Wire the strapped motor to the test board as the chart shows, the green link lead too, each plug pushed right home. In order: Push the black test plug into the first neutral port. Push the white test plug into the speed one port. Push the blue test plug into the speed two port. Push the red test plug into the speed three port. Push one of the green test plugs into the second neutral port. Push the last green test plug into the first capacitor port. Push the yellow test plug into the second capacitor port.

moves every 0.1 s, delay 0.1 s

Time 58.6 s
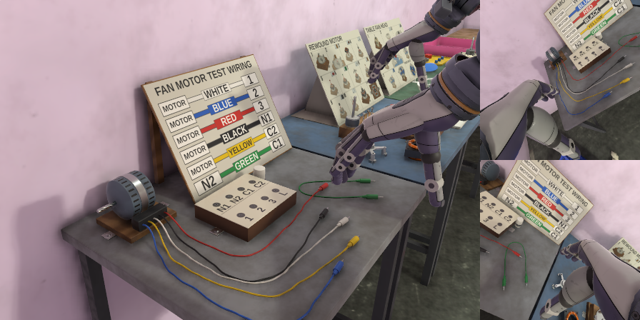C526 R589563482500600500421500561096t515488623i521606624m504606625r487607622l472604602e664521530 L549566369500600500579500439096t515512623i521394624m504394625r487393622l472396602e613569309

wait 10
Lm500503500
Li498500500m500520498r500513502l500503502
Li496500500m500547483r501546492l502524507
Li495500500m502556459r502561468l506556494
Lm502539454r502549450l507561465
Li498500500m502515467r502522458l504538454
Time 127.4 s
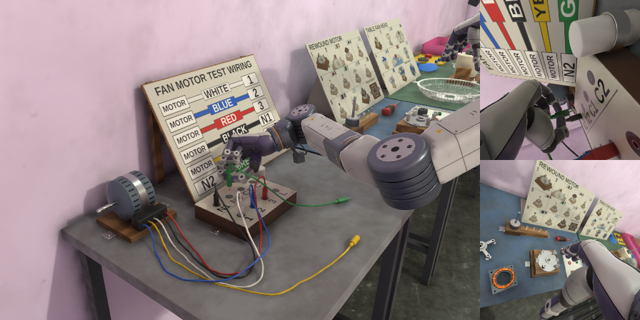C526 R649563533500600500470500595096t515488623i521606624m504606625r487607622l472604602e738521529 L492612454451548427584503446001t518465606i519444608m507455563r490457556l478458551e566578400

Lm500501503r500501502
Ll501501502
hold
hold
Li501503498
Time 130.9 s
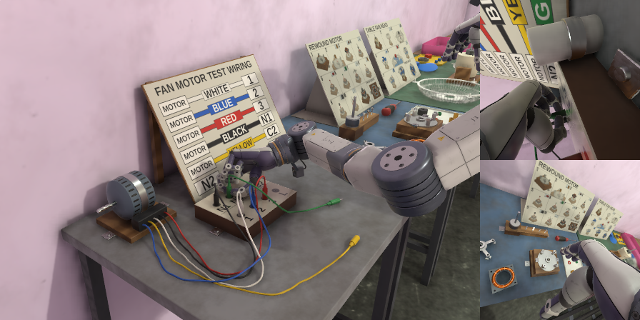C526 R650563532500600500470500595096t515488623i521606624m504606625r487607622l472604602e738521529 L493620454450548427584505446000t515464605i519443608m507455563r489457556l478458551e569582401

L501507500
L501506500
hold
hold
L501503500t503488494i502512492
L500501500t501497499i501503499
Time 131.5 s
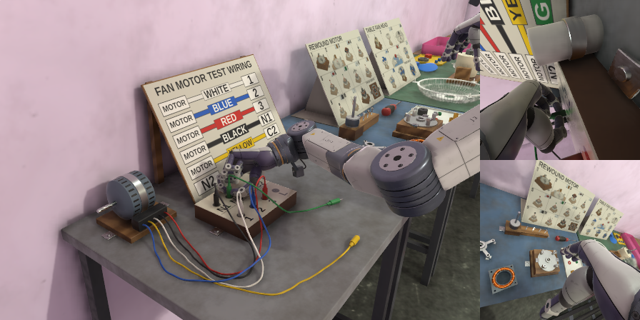C526 R650563533500600500470500595096t515488623i521606624m504606625r487607622l472604602e738521529 L493620454451548427584504446000t515464605i519443608m507455563r489457556l478458551e569582401

Lt499502500i499499500
Lt499504500i496497500
L500500499t500507500i498493499m500500501r500501501l500500501
Lt501509501i498490499m500501505r500502503l501502503
Lt502505501i498493499m500502507r501503505l501503504
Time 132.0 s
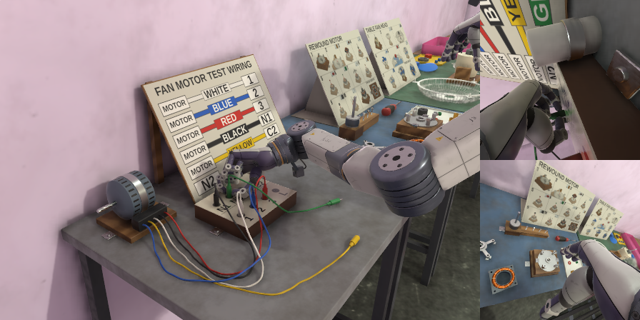C526 R649563533500600500470500595096t515488623i521606624m504606625r487607622l472604602e738521529 L493620454451548427584504446006t515468605i519439609m507455563r489457556l478458551e569582401

Li499497500m500501507r500502506l500501503
L500499501m500500506l500500502
L503492506i500501500r500500502l500500502
L507482511501500499500r500500502
L510470514504501496500m500500501r500500502l500500502e493489501
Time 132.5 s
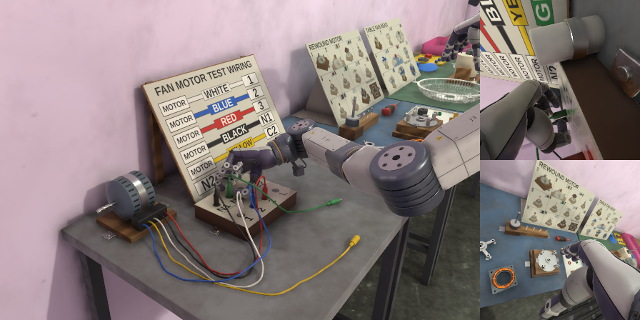C526 R649563533500600500470500595096t515488623i521606624m504606625r487607622l472604602e738521529 L494618455451548427584503446013t517473606i517433608m507457573r490460563l478460556e568581401

L511462515506502493500r500500502l501500502e491484498
L513464512509503490500r500500502
L516473507512504487500l501500501
L518485502513505485500l500500501
L520495499513505486500
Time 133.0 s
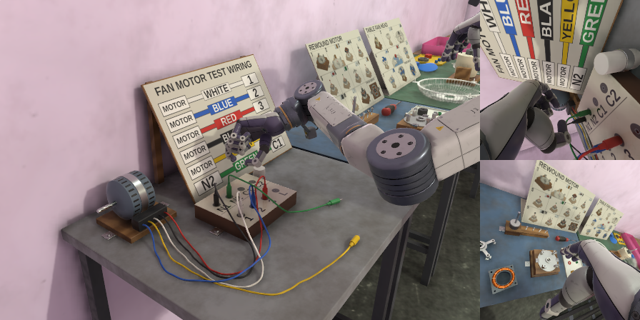C526 R649563533500600500470500595096t515488623i521606624m504606625r487607622l472604602e738521529 L501603461457566439581499441013t517473606i517433608m507457574r490460566l479460558e565574396

L521501497513504486500l500501501
L521503497513504486500
L521504496513505485500
L521504496512505485500
L520503496512504486500
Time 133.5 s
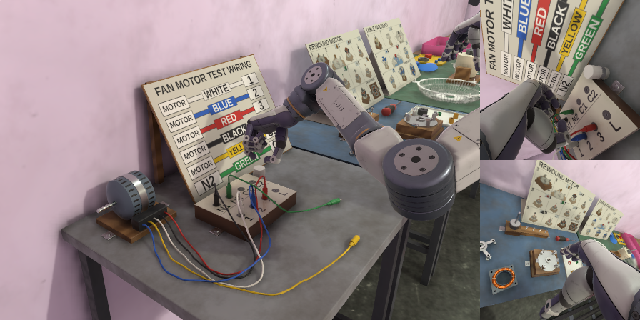C526 R649563533500600500470500595096t515488623i521606624m504606625r487607622l472604602e738521529 L513604461472587460574493433013t517473606i517433608m507457574r490460566l478461560e570578386

L521504496513504486500
L521504496513504486500
L520504496512504486500
L520504496512505486500
L520505496513505486500
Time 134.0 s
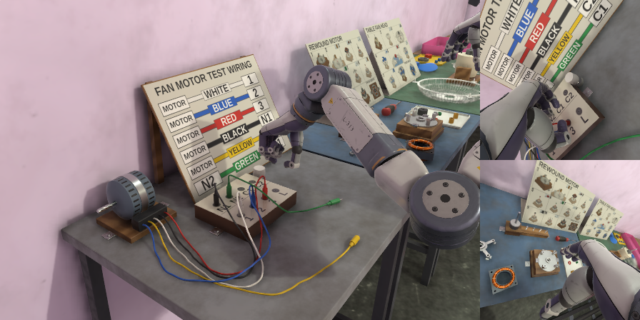C526 R649563533500600500470500595096t515488623i521606624m504606625r487607622l472604602e738521529 L523606460491598481567492426013t517473606i517433608m507457574r490460566l478461560e577586382

L521506497513504485500
L521505497513504485500
L520505497513505486500
L520507496512505486500
L520511496512504486500
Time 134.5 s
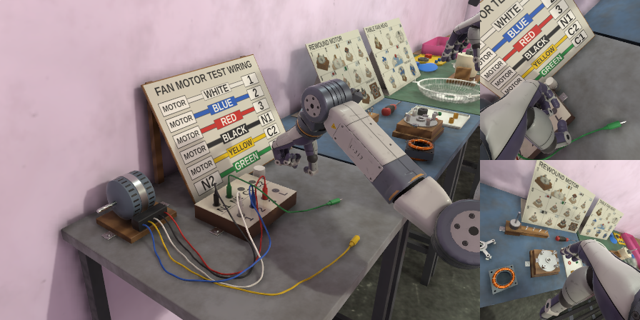C526 R649563533500600500470500595096t515488623i521606624m504606625r487607622l472604602e738521529 L536609459518598507558495418013t517473606i517433608m507457574r490460566l478461560e589597380

L520517497512504486500
L519522497511504488500
L516524498509504490500
L512521498507503492500
L508517499505502494500
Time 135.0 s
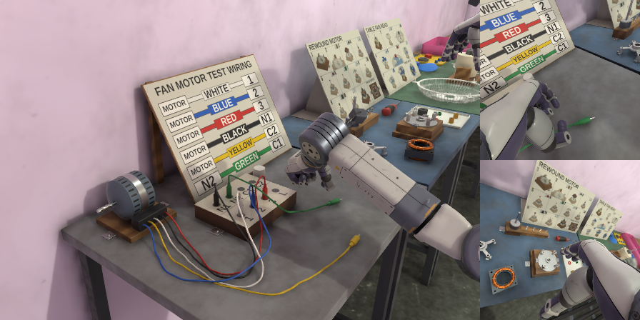C526 R649563533500600500470500595096t515488623i521606624m504606625r487607622l472604602e738521529 L546617458538590522551499414013t517473606i517433608m507457574r490460566l478461560e599604379

L504510499
hold
hold
hold
L505504503
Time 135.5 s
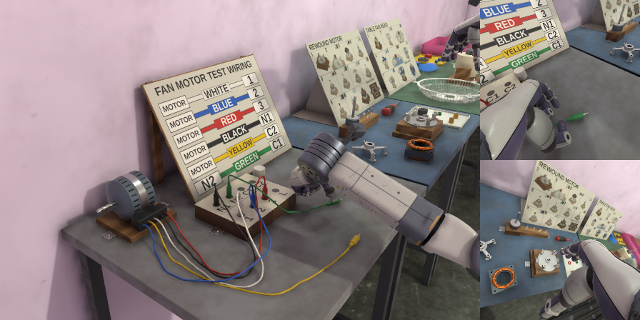C526 R649563533500600500470500595096t515488623i521606624m504606625r487607622l472604602e738521529 L549622458543587525550500413013t517473606i517433608m507457574r490460566l478461560e602606380

L510509506
L514512509
L515513509
L512515507500501500500
L507515504
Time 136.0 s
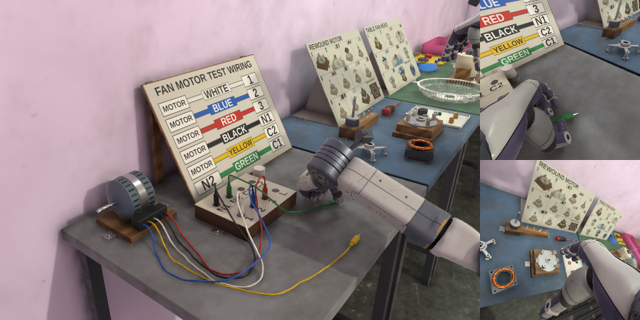C526 R649563533500600500470500595096t515488623i521606624m504606625r487607622l472604602e738521529 L554627462543587525549500413013t517473606i517433608m507457574r490460566l478461560e606608380

L503514502
L501510501
L500505500
L500502500
hold
hold
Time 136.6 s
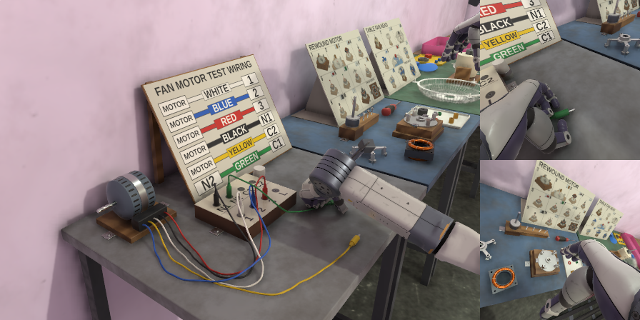C526 R649563533500600500470500595096t515488623i521606624m504606625r487607622l472604602e738521529 L556632462543587525549500413013t517473606i517433608m507457574r490460566l478461560e608609381

Lt500495500i500505500
hold
hold
Li501505500
Li501505500
Lt500502500i501505500
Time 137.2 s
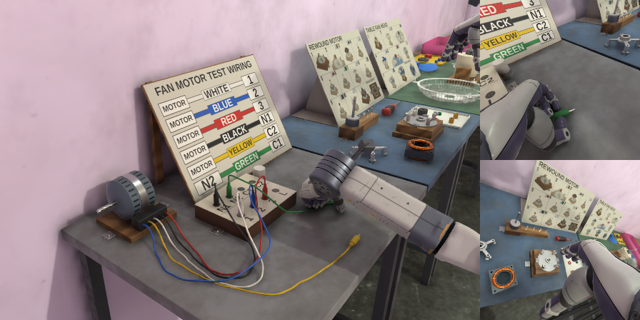C526 R649563533500600500470500595096t515488623i521606624m504606625r487607622l472604602e738521529 L556632462543587525549500413005t518468606i518440608m507457574r490460566l478461560e608609381

Lt501494498i501507497m500500499r500500499l501500499
Lt501485493i502513492m500500497r500500497l501500497
Lt502482491i503515490
Lt501487494i501511494m500500497r500500497l501500497
L500496500t501489494i499510494m500500497r500500497l501499497
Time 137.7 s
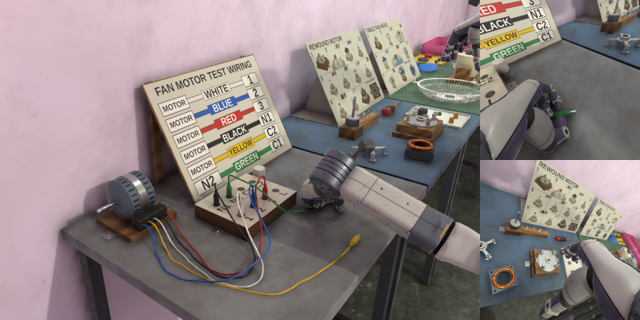C526 R649563533500600500470500595096t515488623i521606624m504606625r487607622l472604602e738521529 L556632462543587524549500413000t518465606i520444607m507457571r490460563l479461557e608610381

L500487500499499501500t500494497i500507497m500500497
L500475501498499503500t500495498i501506497m500500497r500500497l500500498
L500466501497499504500t500496498i501505498m500500497r500499497l500500498
L499458501496499506500m500500497l500500498
L496454501494499508500i501505497m500500497r500499498l500499498
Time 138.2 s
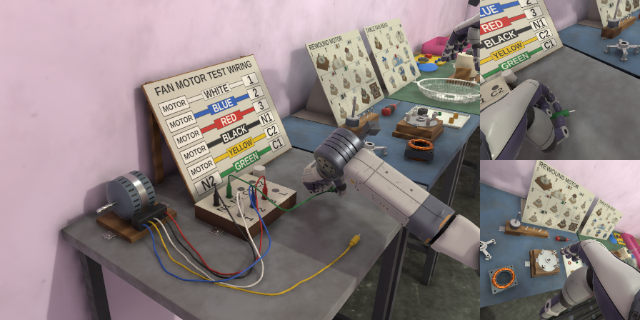C526 R649563533500600500470500595096t515488623i521606624m504606625r487607622l472604602e738521529 L556621462539589522550499414000t517465606i519444608m507457566r490460559l479460553e605608379

L490459502491498511500t501493497i501506497r500499498
L483470503490497513500m500499498l500499499
L479483503489497514500t501494498r500499499l500499499
L477491503489498514500t501497499i501504498r499498499
L477495503489498514500m500500501r499499500l500500501
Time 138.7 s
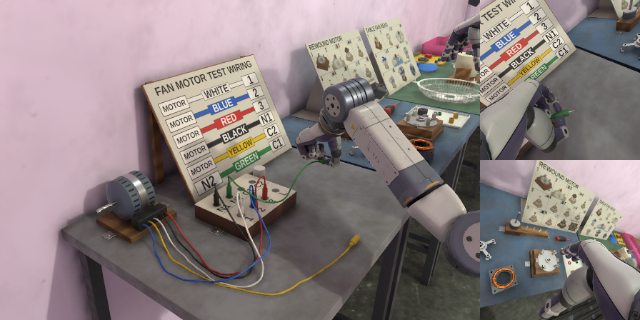C526 R649563533500600500470500595096t515488623i521606624m504606625r487607622l472604602e738521529 L547606463518598507555496416000t517465606i519444608m507456563r490458557l478459551e592599379

L477497503489497515500i501503499m500500502r500500502
L477497503489497515500m500500503l501500502
L476497503489497515500t500497499l501500502
L476497504489497515500m500500502r500500501
L476498504489497515500r500500501l500501501
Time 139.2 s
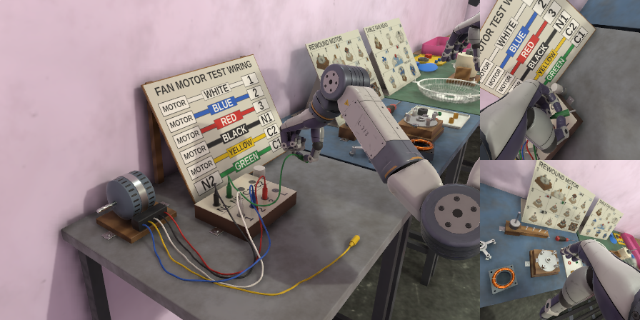C526 R649563533500600500470500595096t515488623i521606624m504606625r487607622l472604602e738521529 L534604464492599487560494420001t518465606i519444608m507456566r490458559l479459553e581590381

L476498503489497515500i500503498m500500501
L476498503489497515500
L477497503490497515500m500500501r500500501l500500501
L477497503490497515500
L476498503489497514500
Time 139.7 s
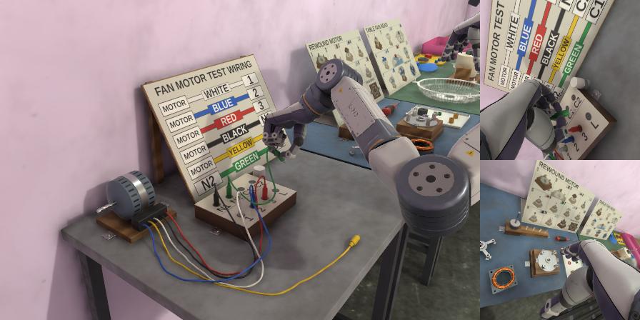C526 R649563533500600500470500595096t515488623i521606624m504606625r487607622l472604602e738521529 L520602464468589467566496425001t518466606i519444608m507456567r490458560l478460554e572580384

L475499503489497515500
L476499503489497515500
L476499503489498515500
L477502502489498514500
L479509501490497514500
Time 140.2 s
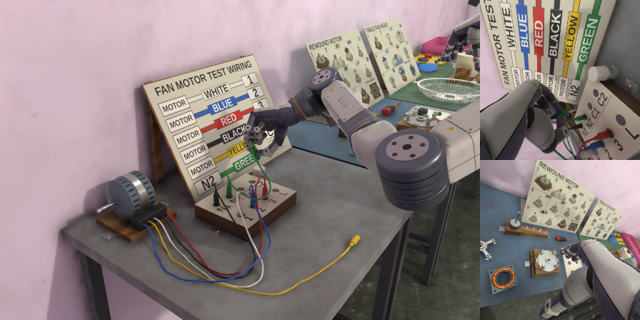C526 R649563533500600500470500595096t515488623i521606624m504606625r487607622l472604602e738521529 L505601465448566447571499429001t518466606i519444608m507456568r490458560l478460555e565572393

L483517499491497513500t501496498i501504498m500500499r500500499l501500499
L489524497492498510500
L494525497494499508500t500497499
L497520497496500506500i500503498
L498512498498500504500
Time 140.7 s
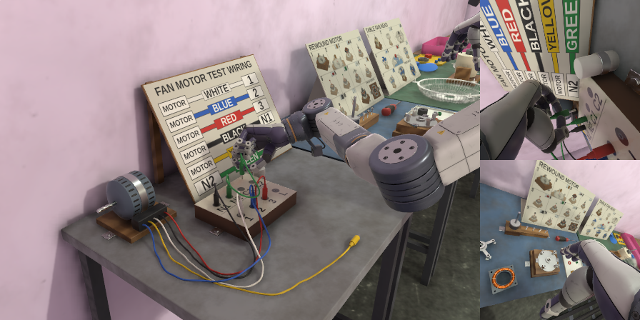C526 R649563533500600500470500595096t515488623i521606624m504606625r487607622l472604602e738521529 L499611464440549437573503432001t518466606i519444608m507456567r490458560l479460554e567578398

Lm500500501
hold
hold
L501503500
L500506499
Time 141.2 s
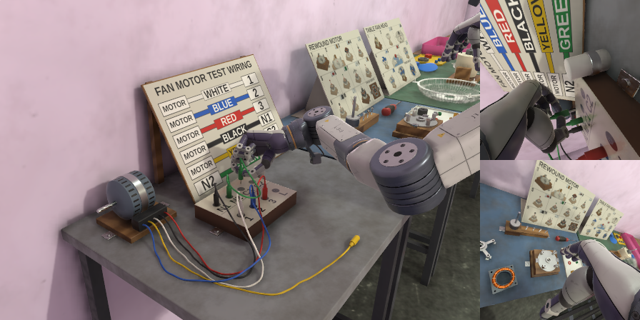C526 R649563533500600500470500595096t515488623i521606624m504606625r487607622l472604602e738521529 L499612463439548437573504432001t518466606i519444608m507456568r490458560l479460554e567579398

L500508499
L500508500
L501507500
L500505500
L500503500
